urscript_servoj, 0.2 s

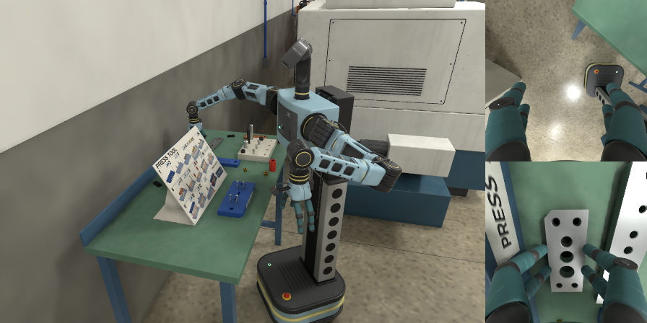R joints 94 76 -121 61 -75 68 15, 424 -608 886, 0 0 -100, -83 55 1, 49, tips 18 -34 131, 19 31 130, -19 31 130, -19 -31 131. L joints 121 110 -99 119 -89 112 -80, 299 480 1081, 0 0 -100, 0 -100 0, 112, tips 19 66 131, 19 -66 131, -19 -66 131, -19 66 131. Torso joints 737. Base. Camera 709 1247 1738, -26 -84 -47, -95 31 -3
servoj([1.6411, 1.3194, -2.1074, 1.0611, -1.3088, 1.1787, 0.2701]) # right
rq_move(143) # right
set_thumb([0.018, -0.034, 0.131]) # right
set_index([0.019, 0.031, 0.130]) # right
set_middle([-0.019, 0.031, 0.130]) # right
set_ring([-0.019, -0.031, 0.131]) # right
servoj([2.1065, 1.9144, -1.7354, 2.0794, -1.5583, 1.9552, -1.3888]) # left
rq_move(0) # left
set_thumb([0.019, 0.066, 0.131]) # left
set_index([0.019, -0.066, 0.131]) # left
set_middle([-0.019, -0.066, 0.131]) # left
set_ring([-0.019, 0.066, 0.131]) # left
set_torso([0.737])
set_base([0.000, 0.000, 0.0000])

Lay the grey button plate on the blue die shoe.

servoj([1.5926, 1.2935, -2.1114, 1.0282, -1.2762, 1.1367, 0.2535]) # right
rq_move(104) # right
set_thumb([0.018, -0.041, 0.131]) # right
set_index([0.019, 0.041, 0.131]) # right
set_middle([-0.019, 0.042, 0.131]) # right
set_ring([-0.019, -0.042, 0.131]) # right
servoj([2.1060, 1.9088, -1.7369, 2.0781, -1.5573, 1.9544, -1.3845]) # left
set_base([0.000, 0.000, 0.0004])
